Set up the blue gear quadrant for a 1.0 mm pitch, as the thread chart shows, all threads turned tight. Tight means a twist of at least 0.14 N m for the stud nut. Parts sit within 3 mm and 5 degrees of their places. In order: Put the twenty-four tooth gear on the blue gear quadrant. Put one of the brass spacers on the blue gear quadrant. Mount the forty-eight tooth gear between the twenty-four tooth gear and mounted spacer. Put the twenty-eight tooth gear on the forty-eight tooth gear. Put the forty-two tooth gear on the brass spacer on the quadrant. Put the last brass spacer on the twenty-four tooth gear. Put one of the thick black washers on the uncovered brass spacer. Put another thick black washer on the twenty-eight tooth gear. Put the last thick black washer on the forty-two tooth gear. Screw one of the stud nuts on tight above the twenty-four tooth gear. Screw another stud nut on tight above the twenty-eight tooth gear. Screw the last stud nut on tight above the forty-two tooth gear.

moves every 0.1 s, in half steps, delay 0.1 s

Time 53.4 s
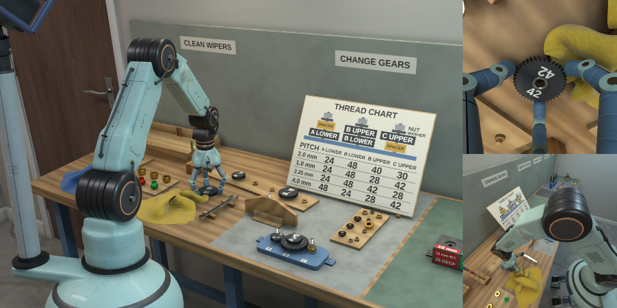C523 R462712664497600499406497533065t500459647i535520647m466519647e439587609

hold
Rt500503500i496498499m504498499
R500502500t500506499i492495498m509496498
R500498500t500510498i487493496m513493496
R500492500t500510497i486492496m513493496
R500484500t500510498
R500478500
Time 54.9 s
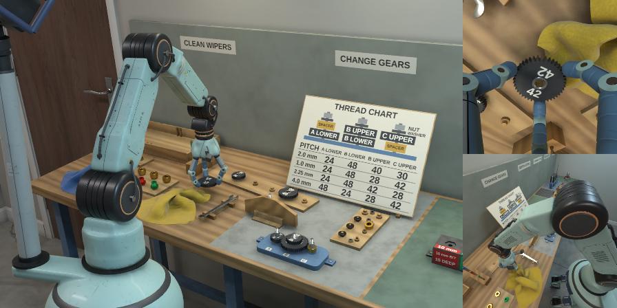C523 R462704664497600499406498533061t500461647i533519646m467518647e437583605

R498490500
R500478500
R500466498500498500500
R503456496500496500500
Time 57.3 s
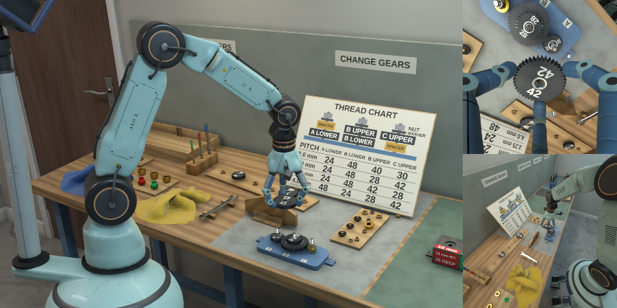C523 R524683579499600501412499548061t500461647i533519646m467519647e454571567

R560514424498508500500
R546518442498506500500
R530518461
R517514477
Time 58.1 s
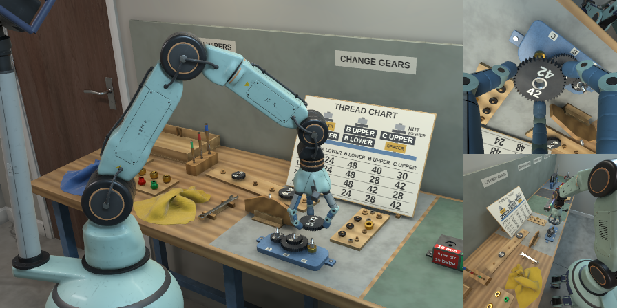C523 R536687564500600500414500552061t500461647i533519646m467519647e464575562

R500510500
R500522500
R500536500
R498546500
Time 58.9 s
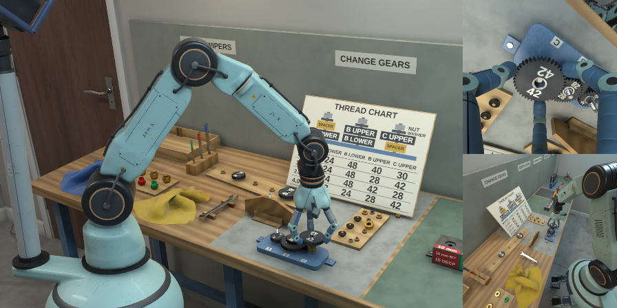C523 R536700564500600500415500552061t500461647i533519646m467519647e471580563

R500522500
R500518500
R500508500
hold
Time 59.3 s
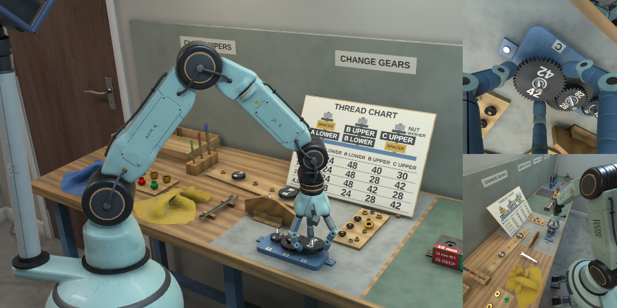C523 R536704564500600500415500552061t500461647i533518646m467518646e472582563

hold
R500502500500502500500t500505499i493497499m506496499
Rt500499500i500500501m501500500
Rt500498500i502501500m498501500
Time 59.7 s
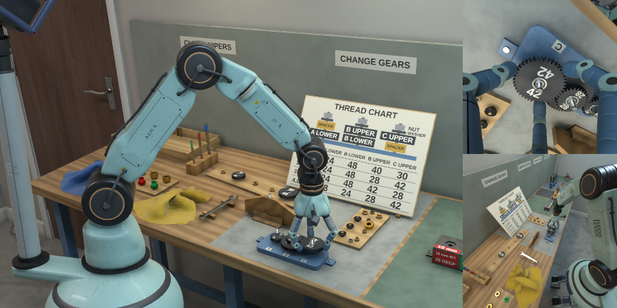C523 R536704564500600500415500553062t500461647i534519647m467519647e472582563

R500500500t500496500i503501500m497502500
R500490500i502501499
R500478500t500507500i494497500m506497500
R500460500t500512500i489495500m511494500
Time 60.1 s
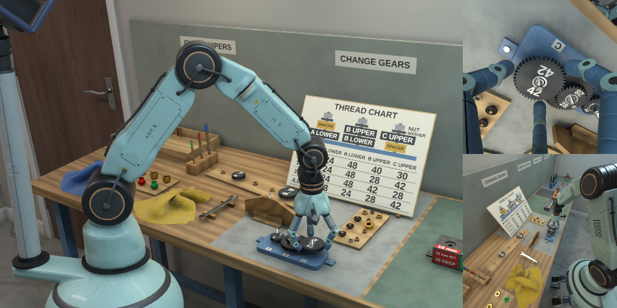C523 R536702564500600500415500553066t500459647i535520647m465520647e471581563

R506448503t500512500i489495500
R522454514t500512500i489494500m511494500
R543466529t500507498i491495497m509495497
R565480543t500520492i476486488m524486488
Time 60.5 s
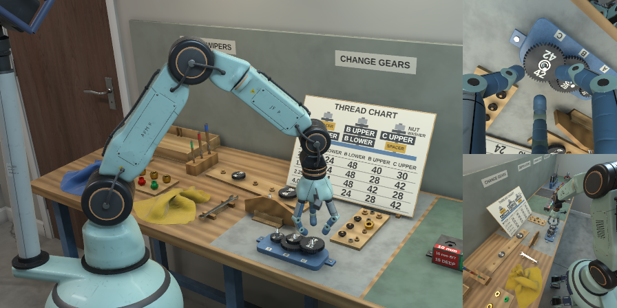C523 R540692567500600500415500553035t500474646i522513646m478513646e470579563

R581490555t500505499i494497498m506497498
R586500558t500511496i487492494m513492494
R588510558t500496503i505503504m495503504
R588520558500502498500t500494503i509505505m490505505
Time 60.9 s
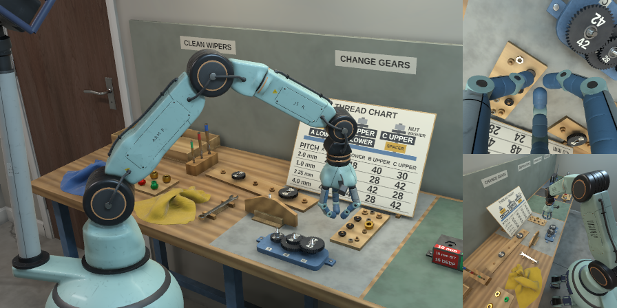C523 R559691579499600500415499553008t500485643i509505641m492505641e482592568

R583526555m488507506
R574530551502502498500t500495502
R561530541502502498500
R543522529500502498500
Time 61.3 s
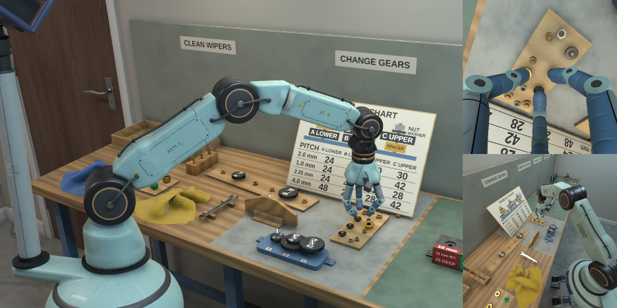C523 R575697590499600500416499554030t500477646i519511646m480511647e494611572

R527514518
R511506506
hold
hold
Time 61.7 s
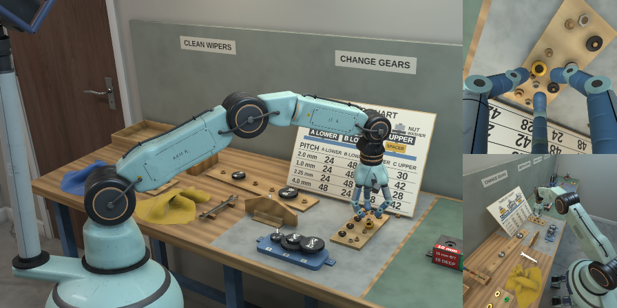C523 R578699592500600500416500554030t500477647i520511646m480512647e496616573

R498506502500496498500t500497500i503502500m498502500
R495514505500492498500
R495522505500488500500m498501500
R498526502502488500500
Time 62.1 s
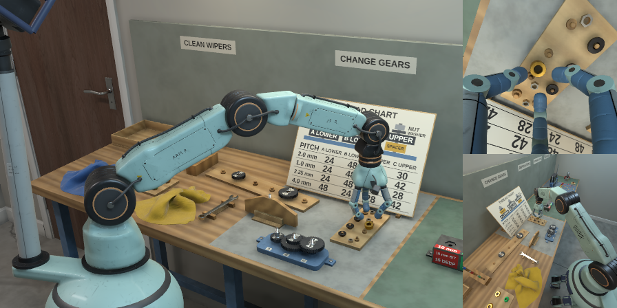C523 R578702593501600500413501550036t500474647i522513646m478513647e496616573

R500528500502490498500
R500526500500494498500
R498524502
R500520500t500505500i496497500m505497500
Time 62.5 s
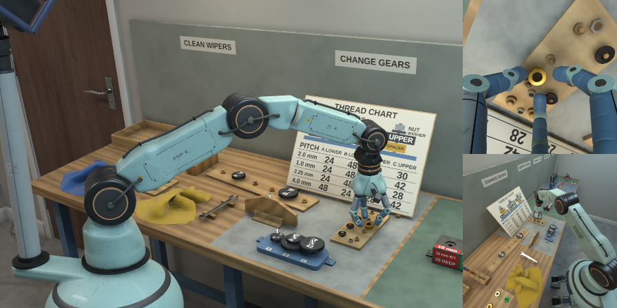C523 R578708593501600501411501545036t500474647i522513646m478513647e496618574

hold
R500504500500502500500t500505500
Rt500505500i496498500m505497500
R500500500500498500500t500505500i496498500m505497500
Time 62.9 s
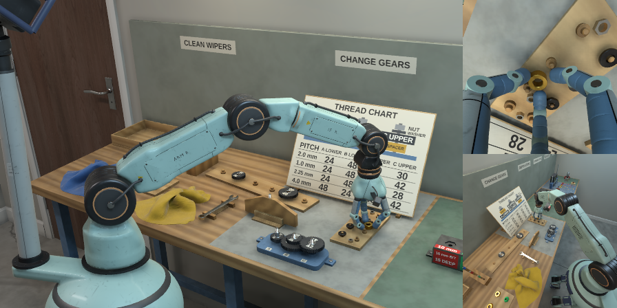C523 R578709593501600501411501546025t500479647i518510647m483510647e497618574

Rt500501500i496498500m505497500
R500500500t500499500i496498500m500500499
Ri496498500
Rt500506498i497498498m505496497
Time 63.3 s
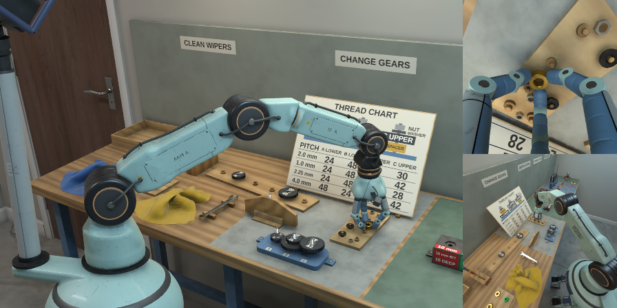C523 R578709593501600501411501545022t500479647i515509647m484510647e497618574

R500498500t500508497i496497497m509494496
R500490500m509495497
R500480500
R498468500i495498498m506495498
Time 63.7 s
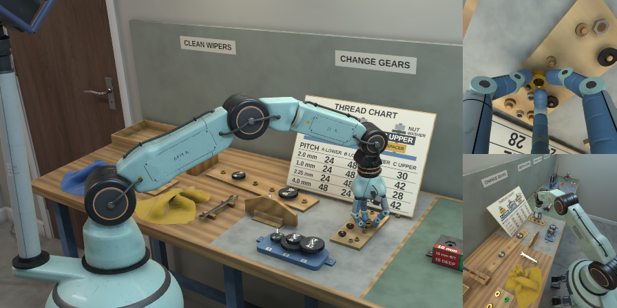C523 R578707593501600501411501545020t500481647i515508646m486510647e496617574

R494458499500498500500m506494497
R484446497500496500500
R475444493500496502500
R459448490500494502500
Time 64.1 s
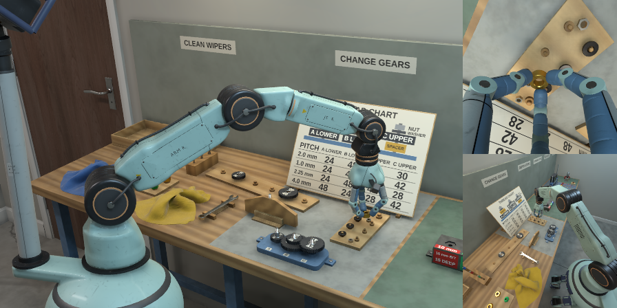C523 R574696592501600501410501543020t500481647i515509646m485509647e492609573

R445460487500494500500
R430470484500494500500
R418480482500492502500i495496497m507493496
R408490482500490502500t500507498i494496497m508493496
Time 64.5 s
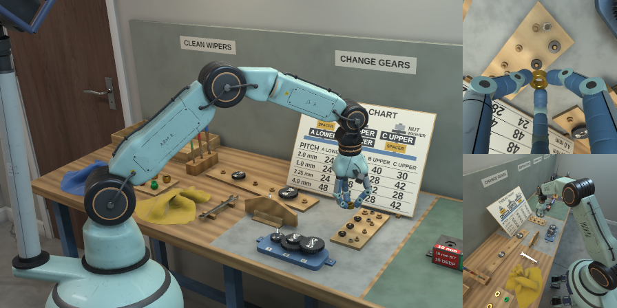C523 R560689589501600501408501538020t500481647i515508646m485509647e481592572

R402496481500490502500t500508497i493495496m509492495
R396498478500490502500i493496497
R395500475498488502500
R396500478498488502500
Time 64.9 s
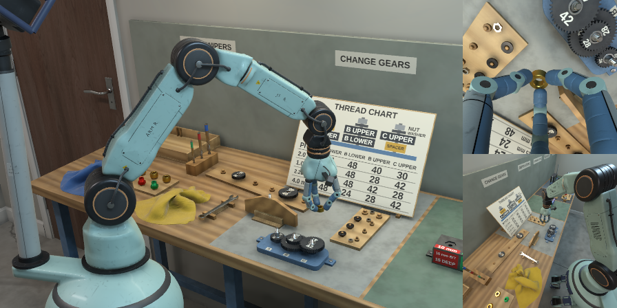C523 R538689584501600501405501531019t500481647i514508646m485509647e466578570

R398500478500490502500
R410500480500492502500
R426500483500492502500
R449500490
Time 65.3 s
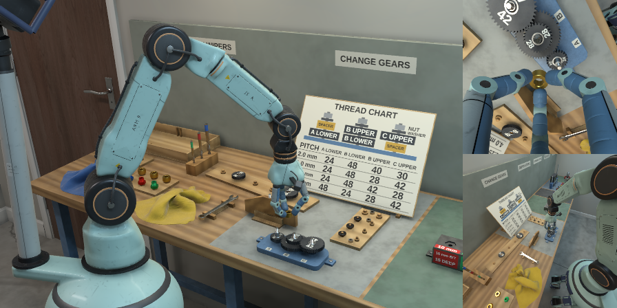C523 R518689580501600500403501524019t500481647i514508646m485509647e452570568

R471500494500498502500t500507497i495497498m507493496
R486500497t500506498i497497499m505494497
R498500500500500502500
Rt500506497i496497498
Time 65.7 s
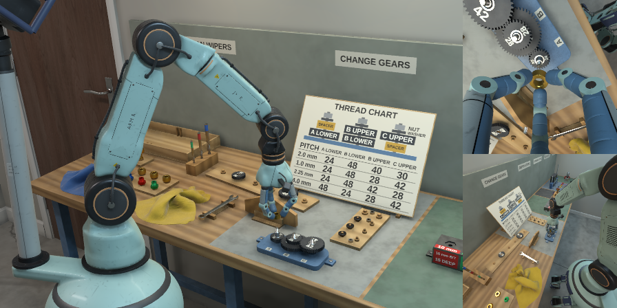C523 R514689580500600500403500523020t500481647i515508646m485509647e450569567

Rt500507497
R500500498
R498508498
R498518500502500498500
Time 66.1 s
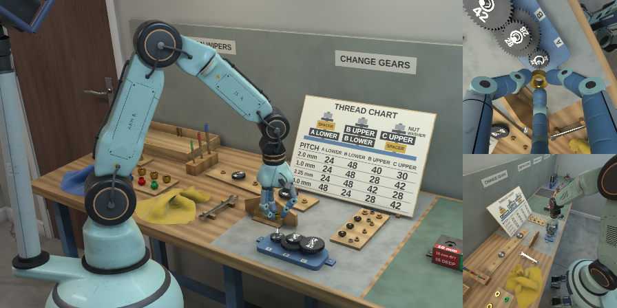C523 R514690579500600500403500523020t500481647i515508646m485509647e450569567

R500530500505500495500
R500536498507500495500
R498534498505500497500
R498528500502500498500
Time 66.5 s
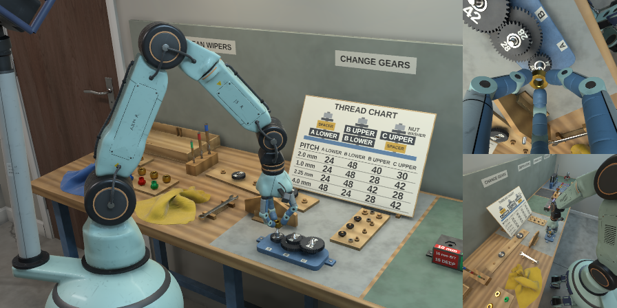C523 R514697579503600504403502523020t500481647i515508646m485509647e453570568

R500524502502500498500
R500522500
R500520500
R500516500
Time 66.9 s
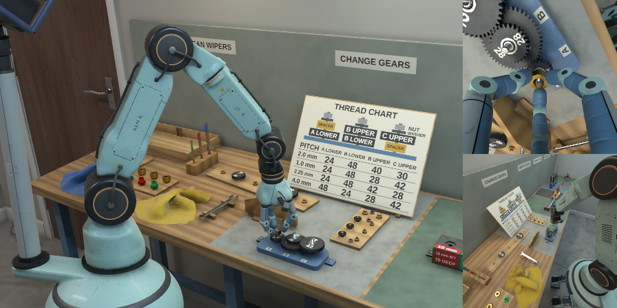C523 R514702579503600505403502523020t500481647i515508646m485509647e457572568

R500510500
R500504500
hold
hold
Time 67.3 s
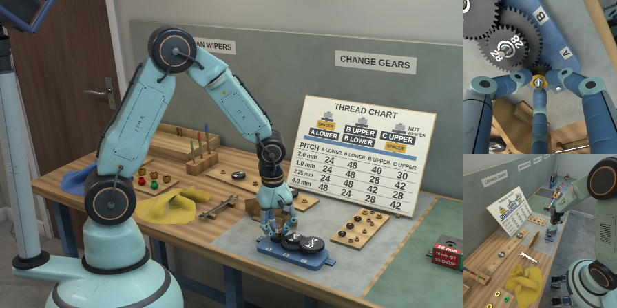C523 R514703579503600505403502523020t500481647i515508646m485509647e457573569

Rt500503499i498499499m503497499
R500500500500502500500t500501500i499500500m501500500
R500500500500500500500t500498500i502501500m498501500
Rt500496500i503502500m497502500
R500492500
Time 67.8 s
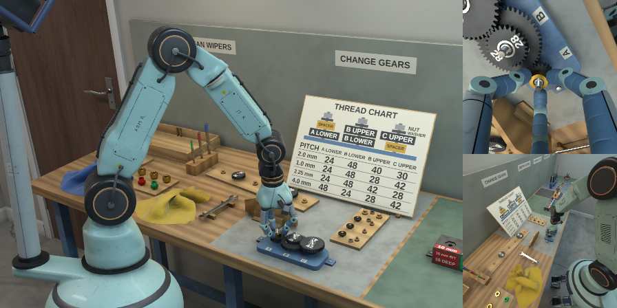C523 R514703579503600505403502523024t500479647i516509646m484510648e457573568

R500480500t500500499i501500500m499500500
R500460500t500490499i510506500m490505499
R498444502500504500500t500478500i520512500m480511499
R491438506498506502500t500468500i529517500m471516499
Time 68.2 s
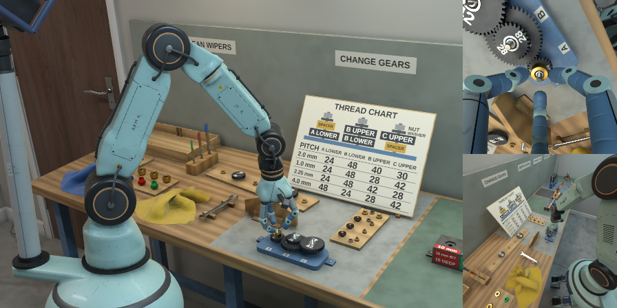C523 R513695579504600505403502524044t500468647i525514647m475515647e452569567

R484444511498508502500t500474500i525515500m475515500
R473450521498506502500
R460460529500506502500
R446470536498504502500
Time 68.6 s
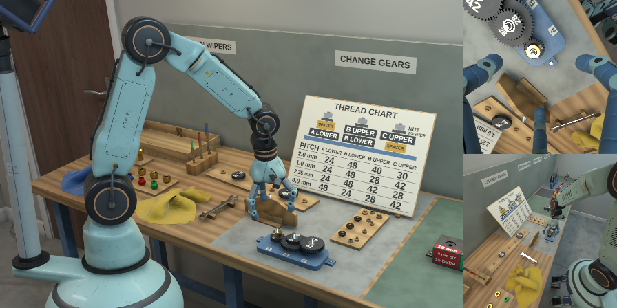C523 R507684584503600504404502529098t500443647i549528647m451529647e441565566

R437480543498502502500
R432488548498502502500
R425494550499502504500
R424498552499498504500
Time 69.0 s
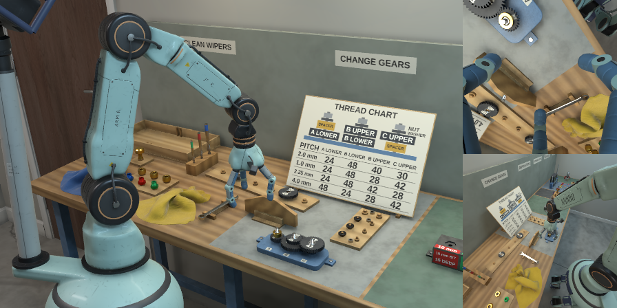C523 R492681594502600502405501531100t500442647i550529647m450529647e430562566

R425500550497496504500
R432502546497496504500
R444500538500494502500
R462500527
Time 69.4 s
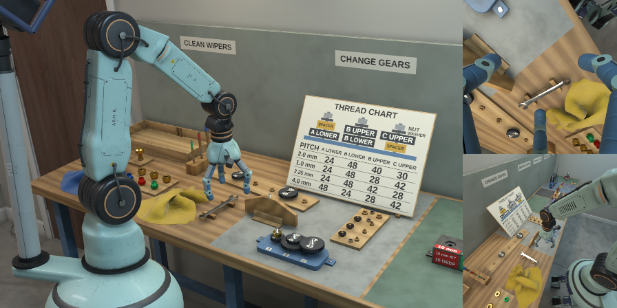C523 R478681604501600500404501528100t500442647i550529647m450529647e424561565

R478500516502496502500
R491500506
hold
hold
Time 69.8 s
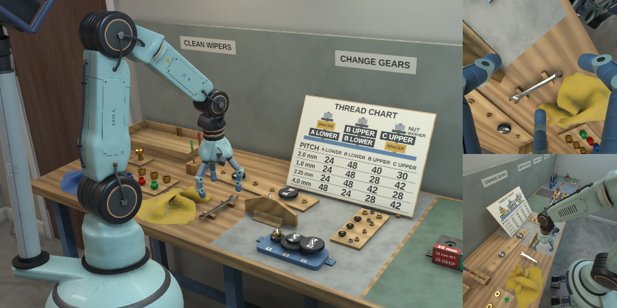C523 R475681606500600500403500526100t500442647i550529647m450529647e423561565

hold
B496502500
B484506500
B470511500
B460515500
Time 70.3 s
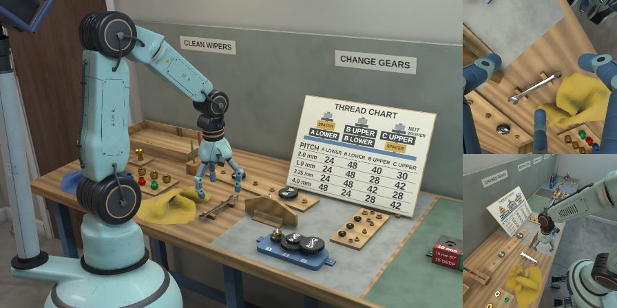C523 R473681604500600500403500526100t500442647i550529647m450529647e419561559

B459515500
R500500502 B467512500
B483506500
B496500499
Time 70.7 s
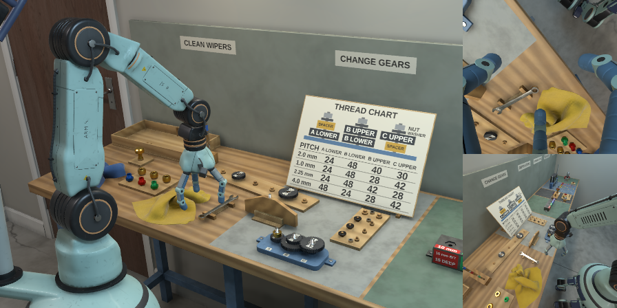C523 R461680588500600501403500526100t500442647i550529647m450529647e411561547

B501495497
B501490494
B499487491
B497483489
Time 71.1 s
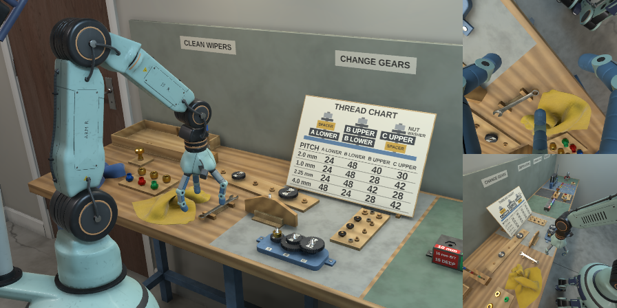C523 R465681588500600500404500527100t500442647i550529647m450529647e414561546

B495480486
B494476484
R500500498 B494473482
B494471481
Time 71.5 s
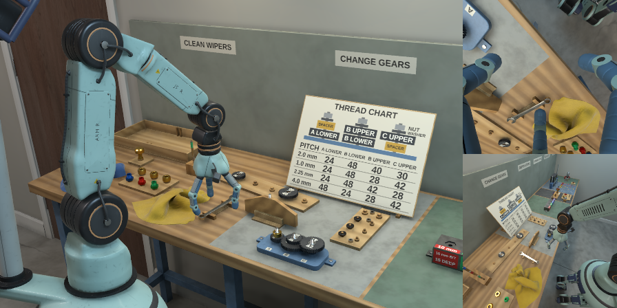C523 R476681580500600500405500531100t500442647i550529647m450529647e424561541

B494468478
B493466477
B493464476
B493464476
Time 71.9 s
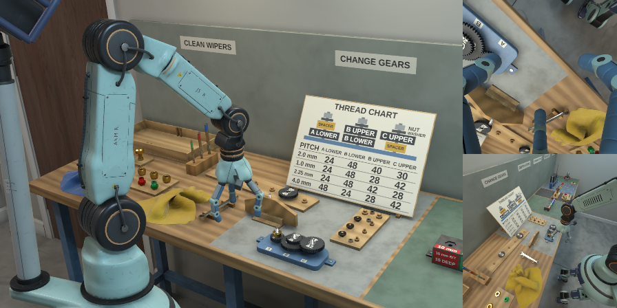C523 R492681568500600500407500538100t500442647i550529647m450529647e438561532

B492463475
B492462474
B492463475
B493463475
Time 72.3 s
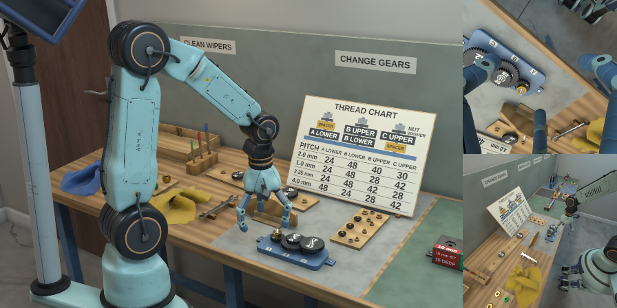C523 R509681553500600501411500545100t500442647i550529647m450529647e452561521

B493464476
B493465477
B493467478
B494469479
